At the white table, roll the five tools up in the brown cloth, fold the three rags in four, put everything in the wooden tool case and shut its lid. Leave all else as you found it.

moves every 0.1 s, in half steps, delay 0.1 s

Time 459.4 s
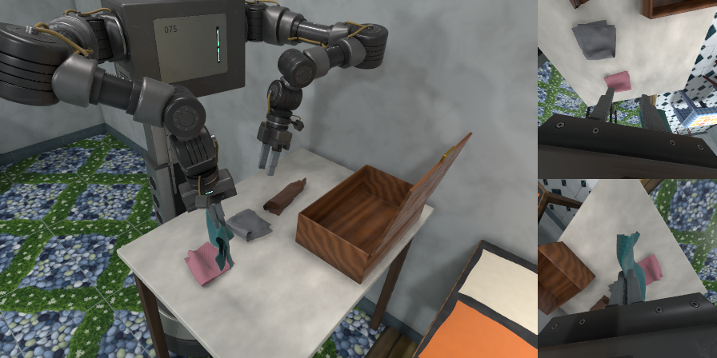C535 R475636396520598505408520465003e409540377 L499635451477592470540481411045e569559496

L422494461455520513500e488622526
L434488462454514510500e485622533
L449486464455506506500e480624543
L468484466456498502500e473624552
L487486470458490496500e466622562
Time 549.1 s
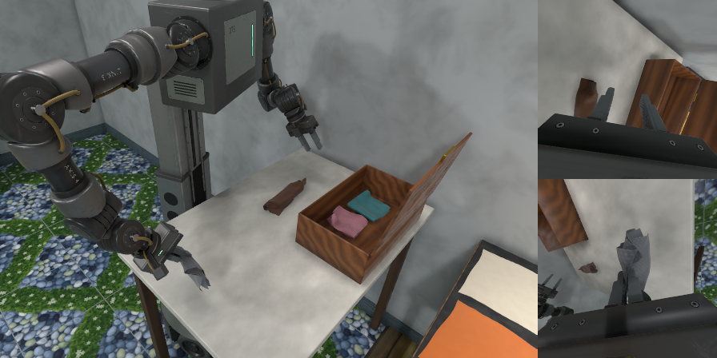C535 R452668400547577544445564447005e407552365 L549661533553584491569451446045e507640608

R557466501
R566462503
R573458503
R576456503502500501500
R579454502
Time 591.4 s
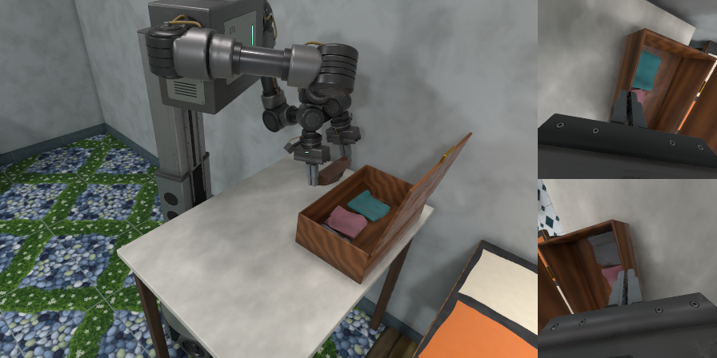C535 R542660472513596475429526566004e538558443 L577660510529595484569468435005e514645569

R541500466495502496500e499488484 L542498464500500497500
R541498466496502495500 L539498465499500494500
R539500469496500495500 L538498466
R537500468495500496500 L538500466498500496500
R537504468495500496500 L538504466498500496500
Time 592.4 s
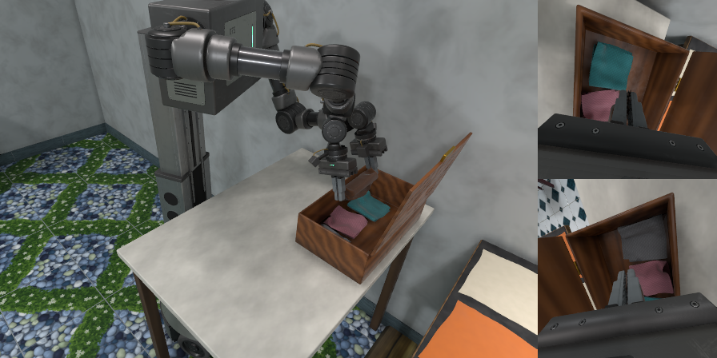C535 R561662456517593468433535565004e537557436 L597662493533593483567464435005e527639554

R532510471e498502496 L532508471e515482474
R529510475e500504497 L528510473498502499500
R527514475498500499500e497520485 L527514475e514496475
R525510477e493526480 L527510475500500497500e513484477
R524516478 L524514475e511480478
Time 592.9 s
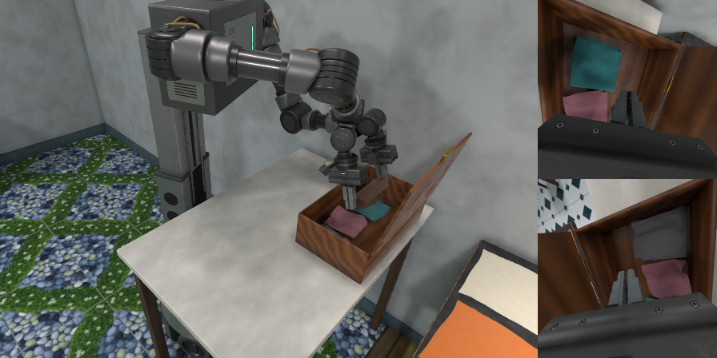C535 R569664449519592466433537564004e536559433 L604665486534592482566463435005e531635548

R523520477 L520520477e509486479
R521522479 L520522480e510486480
R521526483e494532491 L519526482e509488482
R518530483e491542486 L519530482
R518532483 L517530481
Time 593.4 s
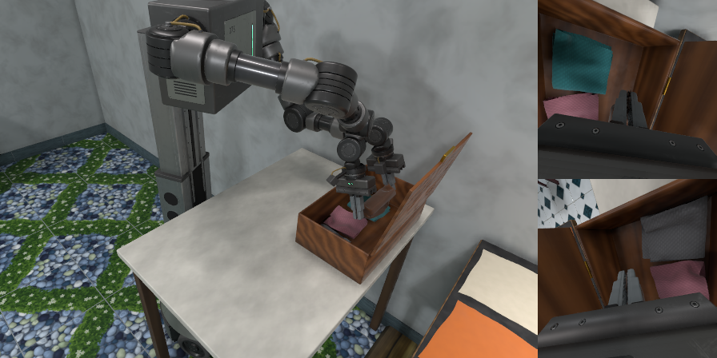C535 R574670444519592466433538564004e535565431 L610670481535592483566463435005e533631542

R516532482 L516530482
R515530487e493534500 L513530487
R512530491e491538498 L510530490
R509530492 L510528490
R509530492 L509530492
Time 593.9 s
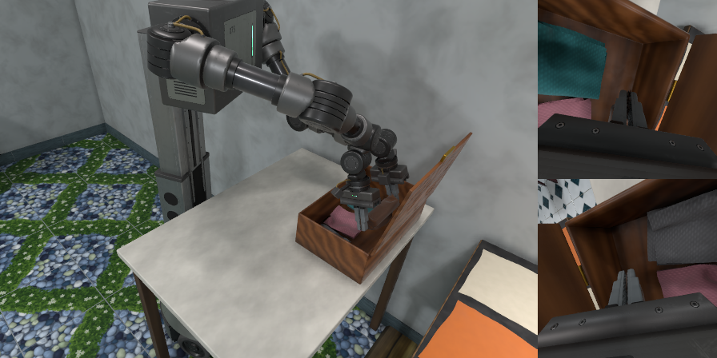C535 R578678440519592466433538564004e533574430 L613678477535592483566462435005e535628538

R508532493 L508532493
R508532493 L505532494
R505528496 L504528495
R505522496 L502522497
R503518500e493524502 L502518497
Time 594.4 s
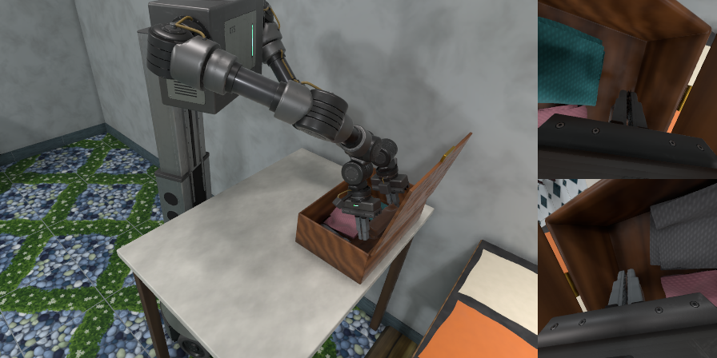C535 R579686439519592466433538564004e532581432 L615686476535592483566462435005e537625535

R501514498e493526500 L502514497
hold
R500502500
R500500500
hold
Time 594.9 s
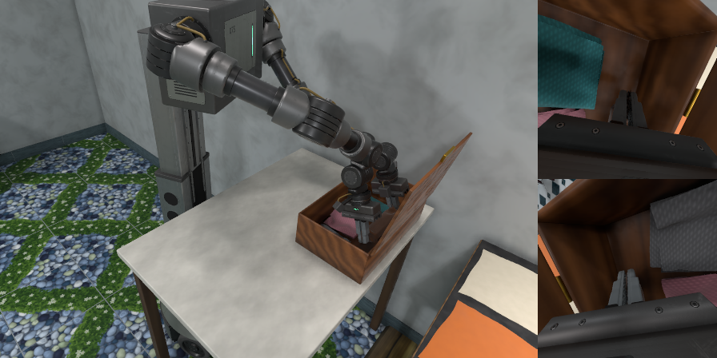C535 R580688438519592466433538564004e531585432 L616688475535592482566462435005e538624534

hold
hold
R500502500 L500504500
R501506498 L501508498499500502500
R501510498 L501510498
R504510498 L502510497
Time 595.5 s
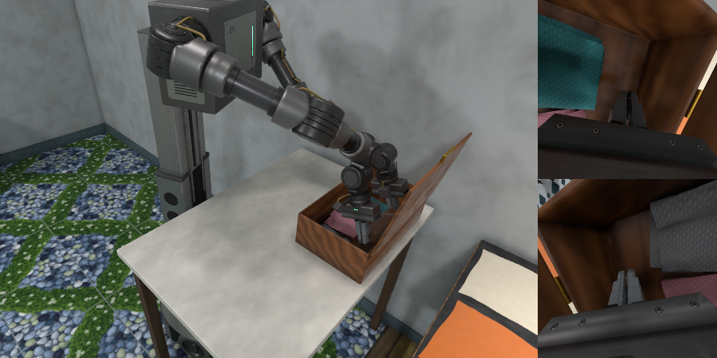C535 R580689438519592466433538564004e531585432 L616689475535592482566462435005e538624534

R504512498 L503512500
R504512498 L503512500
R501512498 L503512500
R501510498 L501510498
R501510498 L501510498
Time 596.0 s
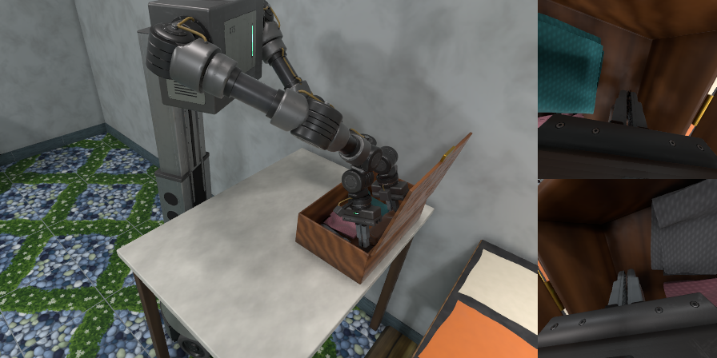C535 R581692437519592466433538564004e530588434 L616692475534592482567463435005e540622533

R501510498 L501512498
R501512498 L501512498
R501512498 L501512498
R501512498502500501500 L501510498
R501510498 L501510498500500503500
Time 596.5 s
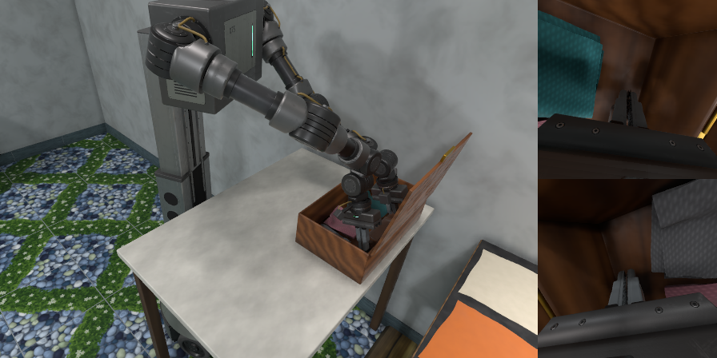C535 R581695437519592466433538564004e529590436 L617695474534592482567463435005e541620531

R501512498 L501510498
R500510500502500501500 L500510500502500501500
R500510500e495516504 L500510500
R502508501 L500508500
R500506500 L498506499
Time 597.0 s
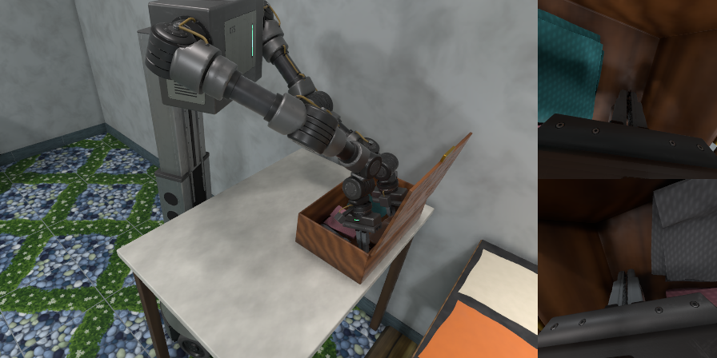C535 R581698437518593467433536565004e529593437 L617698474533593483567464435005e543617529

R500504500 L498504499
R499504502 L500502500
L500502500
hold
hold
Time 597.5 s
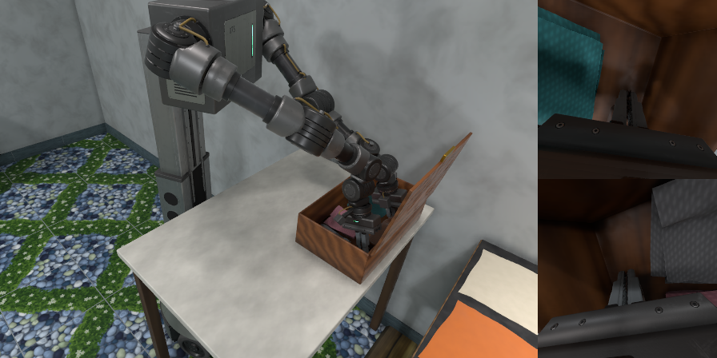C535 R581699437518593467433536565004e528594438 L617699474533593483567464435005e544615528

R500498500499500502510 L500500500500500500510
L502500501500500500509
hold
R500498500500500500512 L502498501500498500503
hold
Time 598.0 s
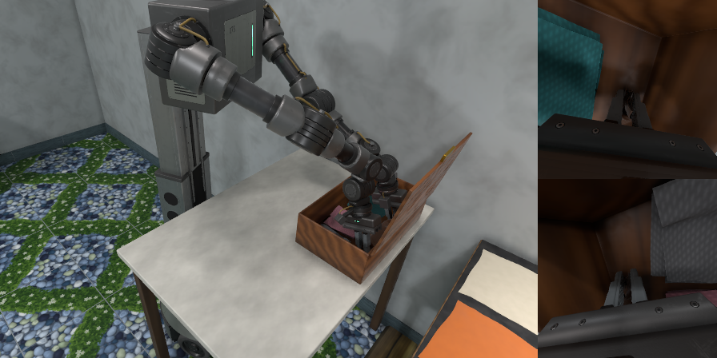C535 R581699437517593467433536565014e528594439 L617699474533593483567464435014e545615528

hold
R498498499 L499498502
R500498500500500500505 L499498502500500500505
R500498500 L499498502
R499498502500500500504 L500498500500500500504
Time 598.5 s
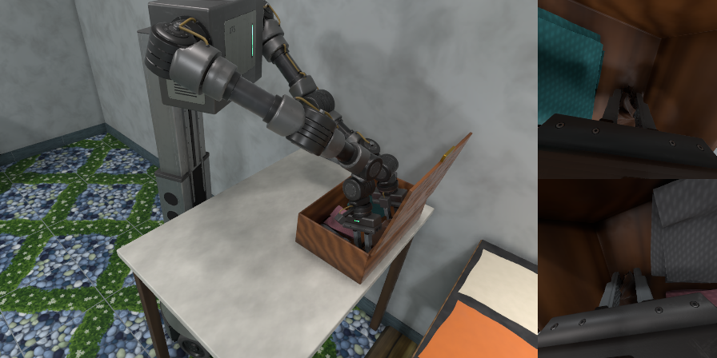C535 R581698437517593467433535565023e528594438 L617699474533593483568464436023e544615528

L500498500
R500496500498500499505 L500496500500500500505
R500496500
R499496502500500500500 L499496502
R497498500
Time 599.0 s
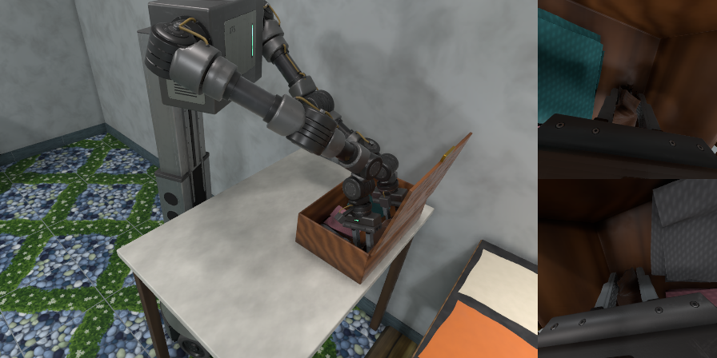C535 R581698437518593466433536565032e528594438 L617698474533593483568464436032e544616529

R497496500 L500498503
R496494499 L500494503
R496490499 L499490504
R494486501 L496486505
R493480502 L497480508
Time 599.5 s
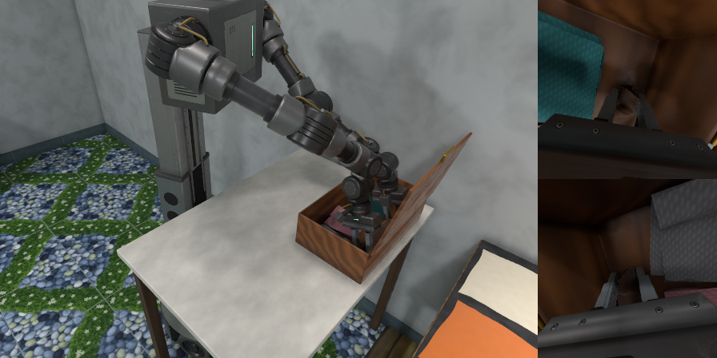C535 R581697437517593467433536565032e528592436 L617697475533593483568464436032e543618530

R492476504 L496476509
R489474504 L496474509
R491472506 L496472509
R490470503 L496472509
R488468506 L492468511
